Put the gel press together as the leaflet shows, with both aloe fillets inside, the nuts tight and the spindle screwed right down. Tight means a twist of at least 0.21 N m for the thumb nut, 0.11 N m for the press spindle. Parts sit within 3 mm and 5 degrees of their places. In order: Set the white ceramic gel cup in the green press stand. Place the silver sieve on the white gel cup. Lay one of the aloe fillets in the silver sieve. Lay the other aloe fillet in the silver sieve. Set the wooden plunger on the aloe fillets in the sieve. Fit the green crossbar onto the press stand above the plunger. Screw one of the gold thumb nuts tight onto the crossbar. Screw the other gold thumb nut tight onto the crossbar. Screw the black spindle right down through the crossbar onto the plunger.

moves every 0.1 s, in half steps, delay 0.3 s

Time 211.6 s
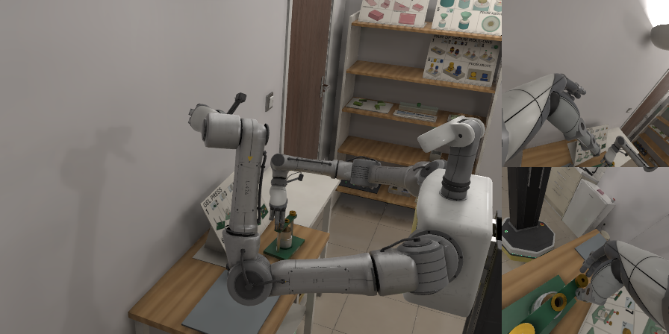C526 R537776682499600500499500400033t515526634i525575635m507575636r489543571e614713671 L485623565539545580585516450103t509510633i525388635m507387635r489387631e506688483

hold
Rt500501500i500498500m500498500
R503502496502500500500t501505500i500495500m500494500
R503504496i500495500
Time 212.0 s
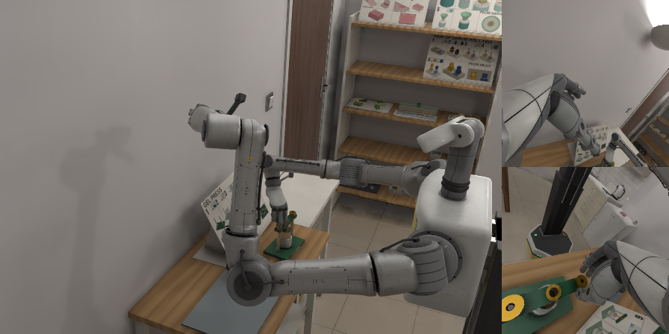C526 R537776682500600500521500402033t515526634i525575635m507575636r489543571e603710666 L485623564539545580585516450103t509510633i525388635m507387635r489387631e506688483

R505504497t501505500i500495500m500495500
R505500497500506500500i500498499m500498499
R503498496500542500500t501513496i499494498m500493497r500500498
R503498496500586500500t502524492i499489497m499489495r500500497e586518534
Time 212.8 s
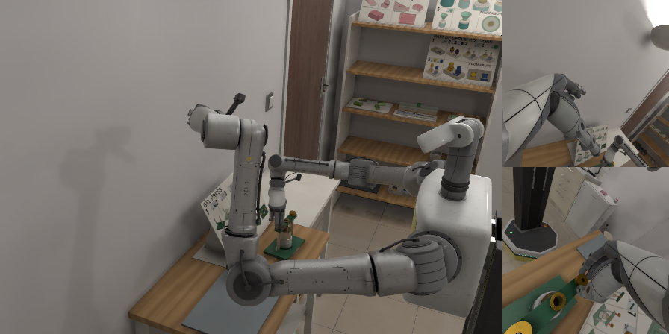C526 R537777682501600501481502402020t516532634i526569635m506567634r489543569e612712670 L485623565539545580585515450103t509510633i525388635m507387635r489387631e506688483

R505498497502614502500t501518494i499490497m500492497r500500497
R505500495499610504500t500513496i499493498m500494498r500501497e572538488
R503500494499610504500t500510497i499494498m500496498r500501497
R503498494501614504500t500508498i499495499m501496499r500501497
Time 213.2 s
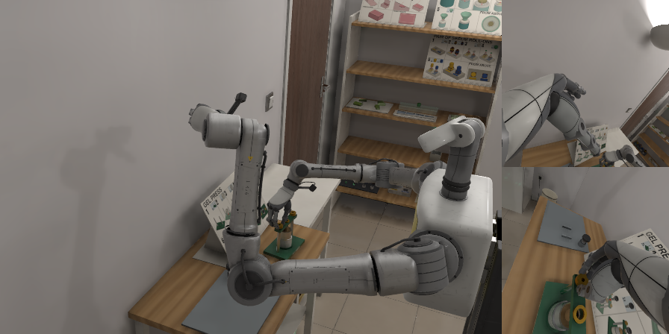C526 R537777682502600502414502448019t516533634i526569635m506567635r489543565e638717676 L485623565539545580585516450103t509510633i525388635m507387635r489387631e506688483

R501498494504616503500t500508498r500501498
R501500494504616503500t500510497i499494498m500495498
R501500496504616501500t500510498r500502499
R501498496502616500500t500509498
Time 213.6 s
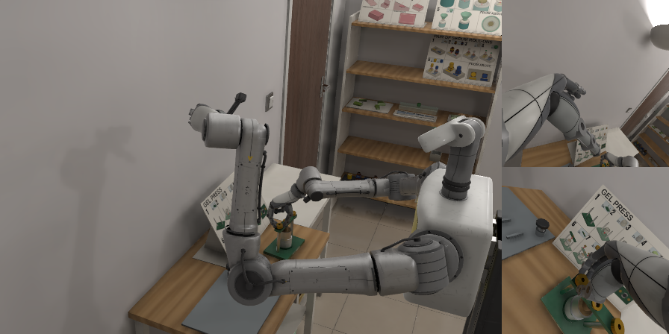C526 R537777682501600500403501526021t516532634i526570636m507568635r489544562e650727671 L485623565539545580585516450103t509510633i525388635m507387635r489387631e507688483

R499498496502616500500t500511497
R499498496502612498500t500511497
R501494496505578497500t500505499i500498500m500498500
R501490496505530497500t500501500i500501500m500501500
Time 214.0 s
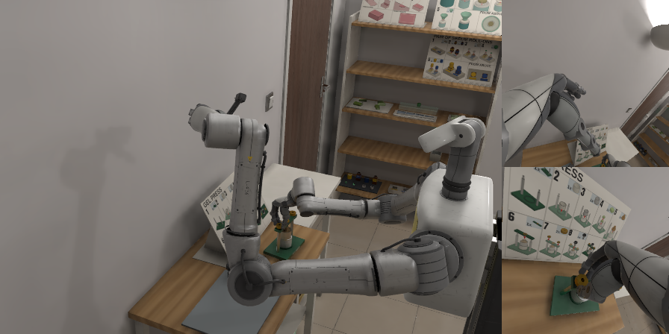C526 R537777682499600499455500589021t515531634i526569635m507567635r489546560e639744658 L485623564539545580585516450103t509510633i525388635m507387635r489387631e507688483

R500490498502470498500t500499500i500501500
R502492500500418498500i500501500m500501500e569474552
R504496499500392500500t500499500i500502500e596460568
R504496499500386500500t500498500i500503500m500502500
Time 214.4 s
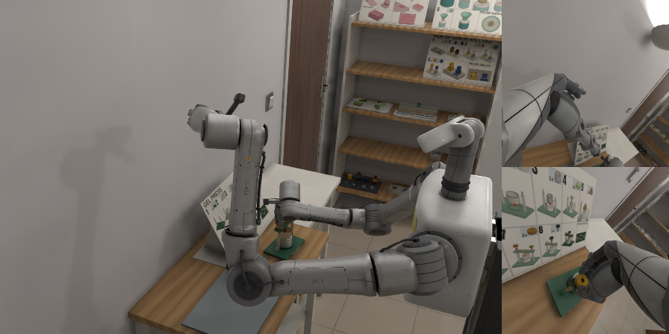C526 R537776682500600501494499600023t515530634i526570635m507569635r489547560e624749648 L485623564539545580585515450103t509510633i525388635m507387635r489387631e507688483

R502498498498384502500t499496500i500504500m500504500
R500498498498384502500i500502500m500504499
R502496498498384502500t500498500i500501500m500503499r500499501
R502494500496386501500i500501500m500502500r500498505
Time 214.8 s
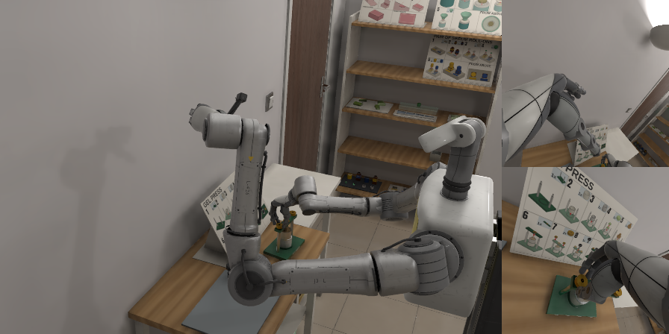C526 R537776681502600502427500568027t515529634i526572635m507571635r489547560e641742660 L486623564539545580585516450103t509510633i525388635m507387635r489387631e507688483

R504494503496388501500r500497507
R502494502496390501500r500498507
R500494500496390501500r500499506
R499492496496386499500
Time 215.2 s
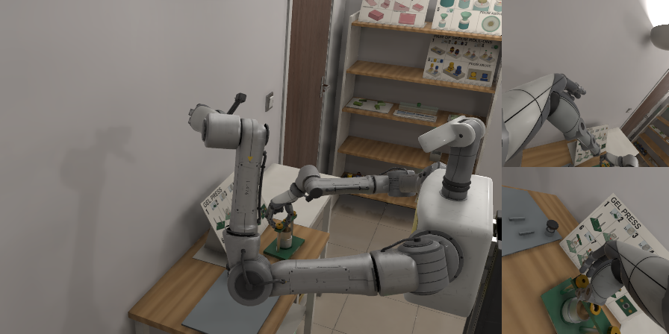C526 R537777681502600502400502492032t515526634i526574635m507574635r489545563e649724673 L485623565539545580585516450103t509510633i525388635m507387635r489387631e506688483

R499492494496384499500
R499494494498384500500r500500501
R499494494498384498500i499500500
R501494494499386496500
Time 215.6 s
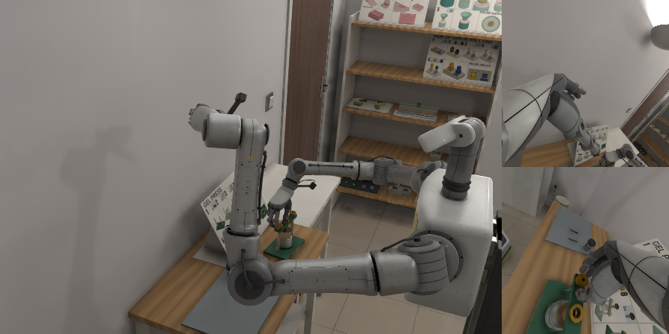C526 R537776682500600502437502422033t515526634i526575635m507575635r489543570e636714676 L485623565539545580585516450103t509510633i525388635m507387635r489387631e506688483

R501492494501418496500
R503494494500462498500
hold
R505496497
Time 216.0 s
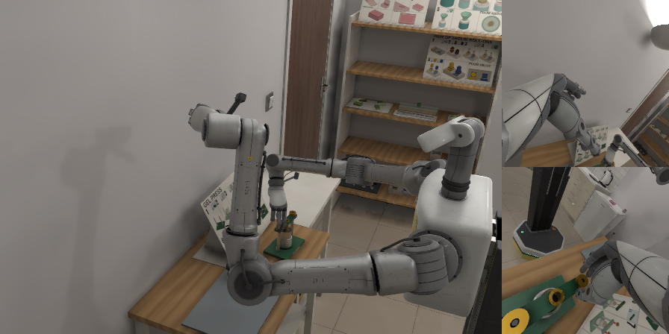C526 R537776682499600500512500401033t515526634i525575635m507575635r489543571e609710669 L485623565539545580585516450103t509510633i525388635m507387635r489387631e507688483

hold
hold
R501504496500500498500t500503500i500499500m500498500
R501506496t501505500i500496500m500496500
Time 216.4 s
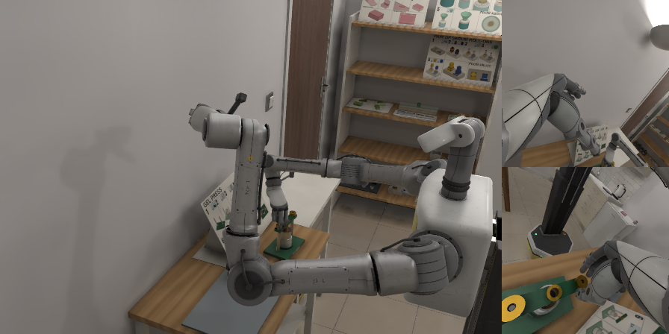C526 R537776682499600500521500402033t515526634i525575635m507575635r489543571e604709667 L486623565539545580585516450103t509510633i525388635m507387635r489387631e506688483

R503504496t501505500m500496500
R505500497500508500500t501504500i500496500m500496500
R505498497502548500500t500503499i500499500m500499500
R505498497502590500500t501516495i499494498m500494497r500500498
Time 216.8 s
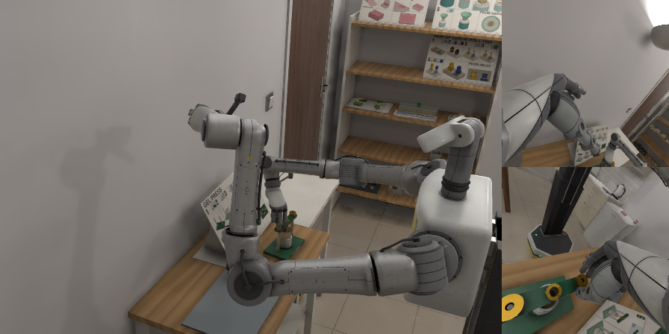C526 R536777682501600500521500402027t515529634i525573635m507572635r489543571e602709666 L485623564539545580585515450103t509510633i525388635m507387635r489387631e507688483

R506498499500610500500t503527490i499489496m500489495r500500497e622524539
R506496499500614502500t503530489i498488496m500489495r500500497
R505496497499616504500t503531488i498486496m499489496r500500497
R505496495501616504500t503530488i498485495m499488495r500500497
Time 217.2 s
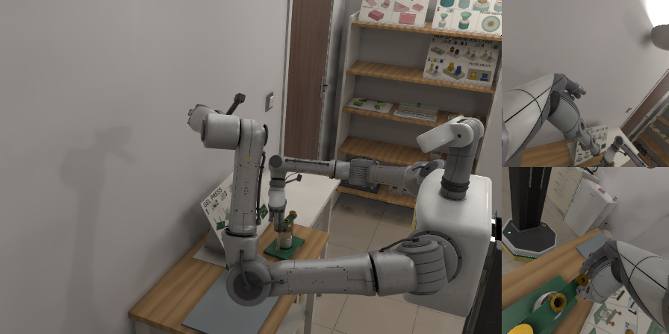C526 R537777682502600502479502402021t515531634i525570635m507568634r489543570e613712670 L485623565539545580585515450103t509510633i525388635m507387635r489387631e506688483

R503498492501614504500t503528488i498485495m499489495r500500497e593530499
R501498492501610504500t502524491i498487496m500491496r500500497e570556479
R501498492501612504500t501521493i498489497m500492497r500501497e545576464
R499498494501614504500t501519493m501493497r500501497e517588450
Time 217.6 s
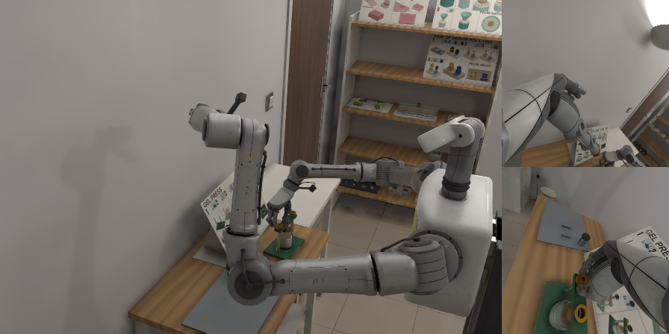C526 R537777682503600501413503450019t516534633i526570635m506568634r489543566e638715676 L485623565539545580585516450103t509510633i525388635m507387635r489387631e506688483

R499496494501616504500t501518494i499490497m501494498
R499498494504616503500t501517494i499491497r500501498
R499498494504616501500t500517495m500495498
R497496495504616499500t500517495i498492498m499494498r500501499
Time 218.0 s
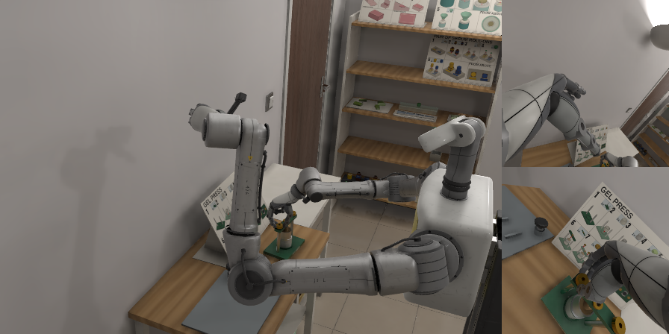C526 R537777682502600499404502528020t516533633i525570635m506568634r489544562e649728670 L485623565539545580585516450103t509510633i525388635m507387635r489387631e506688483

R497498495504616499500t501520493i498492497m499493497r500502499
R499496496504612499500t501517495i498493498m500494498r500501499e386530436
R501494496504574499500t500507498i500498499m500498499r500499500
R502490498502526498500t500499500i501501500m500499500
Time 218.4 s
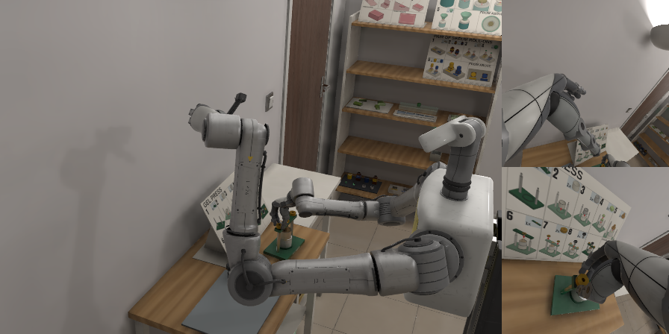C526 R537777682500600499456501590020t516532634i526569634m507568634r489545561e638745656 L485623564539545580585516450103t509510633i525388635m507387635r489387631e507688483

R504490501500474498500m500499499r500499501
R504490501500434498500t500499500i500502500m500499499
R504494499500414500500t500499500m500500499e575472553
R502498498500408500500t500498500i500503501m500502500
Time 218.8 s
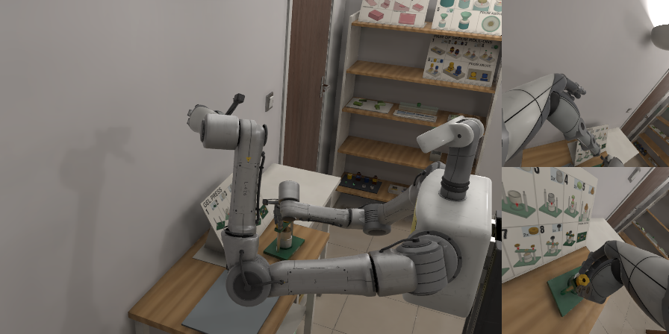C526 R537777681500600500494500600023t515531634i526569634m507570635r489545561e624749648 L485623564539545580585515450103t509510633i525388635m507387635r489387631e506688483

R502500498498408500500t500497500i500502500m500503500
R502498498498412502500
R502494498497442504500r500499502
R502496498497476504500t500499500i500501501m500502501r500499506
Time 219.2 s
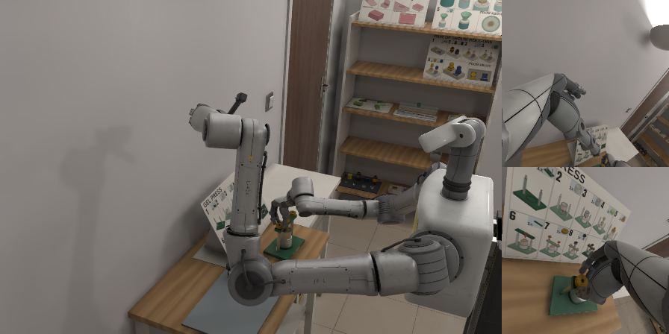C526 R537776681502600501438500579026t515529634i526572635m507571634r489545561e638744657 L486623564539545580585516450103t509510633i525388635m507387635r489387631e506688483

Ri499502501r500499506
Rm500502501r500499506
Rt500500501i499499500m500500501r500500505
R500500500t501504500i500495500m500496500r500500504
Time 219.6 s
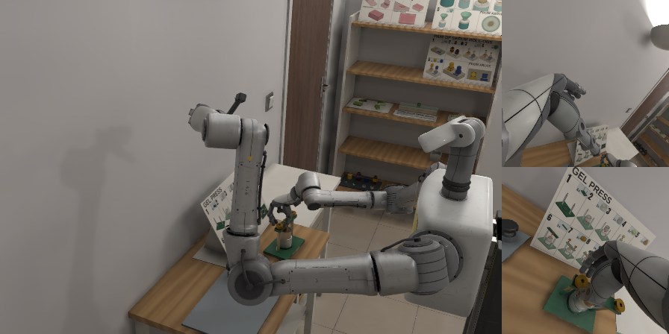C526 R537776682501600500415501553030t515527634i526573635m507574635r489544565e646737664 L485623565539545580585516450103t509510633i525388635m507387635r489387631e507688483

R500504500500500502500t501507500i500492500m500492500
Rt501505500i500496500m500495500
R502500498t500499500i500495500m500495500
Rt500506499i500497499m500497499
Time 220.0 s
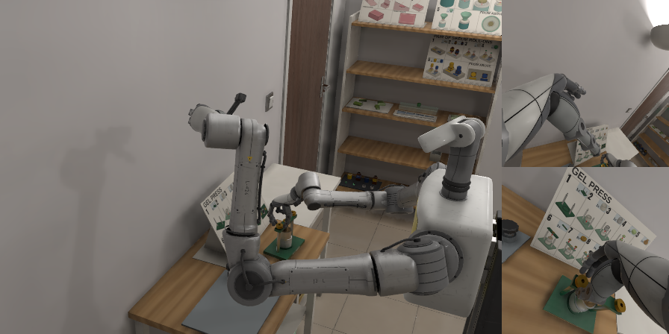C526 R537777682500600500415500553027t515529634i525571635m507572635r489544571e647737664 L485623565539545580585516450103t509510633i525388635m507387635r489387631e507688483

Rt502523492i498489496m499489495r500500498
Rt505538484i497482493m499483491r500500497
R502498498500502500500t505543479i497480492m499481490r500500497
R500498498500514500500t505542480i497479492m499481491r500500497
R500496498500528500500t505541480r500500497
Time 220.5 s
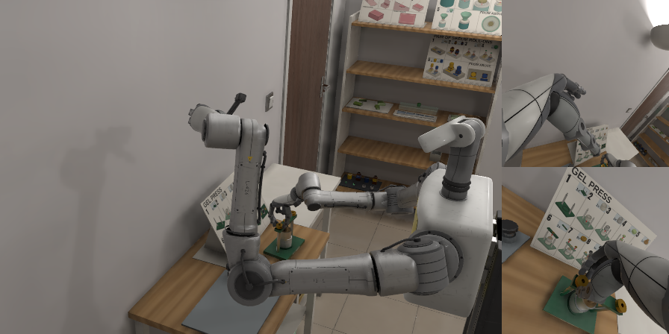C526 R537777682500600500415500553021t515530634i526567635m507568635r489544571e647738664 L485623565539545580585516450103t509510633i525388635m507387635r489387631e507688483

R498496498500538500500t505541480i495478491r500500497
R498498498500540500500t505541480r500500497
R498498498502540500500t505540481m502485493r500501497
R498498498502540500500t504539481r500501497e462516481
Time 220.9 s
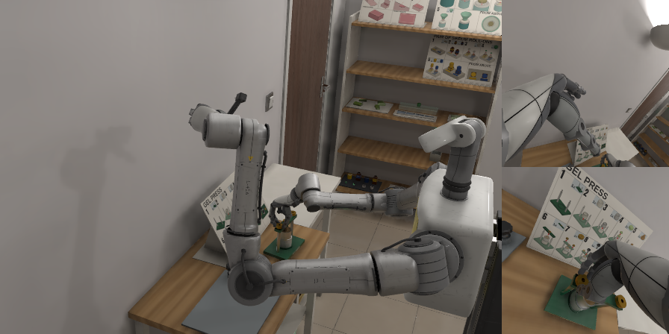C526 R537777682500600500421500561017t516533634i528567635m504565634r489544567e646740662 L485623565539545580585516450103t509510633i525388635m507387635r489387631e507688483

R498498498500540500500t504538482i495480491r500501497
R498498498500542500500t504537483i495480492m500485492
R499498496500542498500t504537484i495481492m500485493r500501498
R499498496500540498500t504536484i495481493m500486493
